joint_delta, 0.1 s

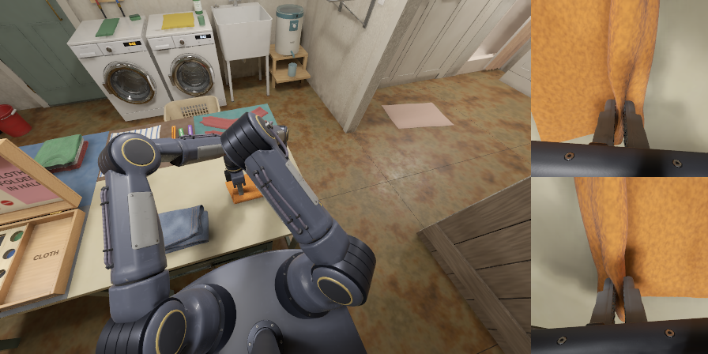R joints -35 71 -62 90 -140 -64 61, 462 -204 858, -27 0 -96, 96 0 -27, 9. L joints -12 69 21 75 -34 67 -42, 459 -32 857, -28 0 -96, -96 0 28, 9. Torso joints 554. Base. Head -16 56. Camera 43 -20 1556, 54 -16 -83, -28 -96 0

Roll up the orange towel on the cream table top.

R493488502518521548485537 L489484487521476460519537 B500500500
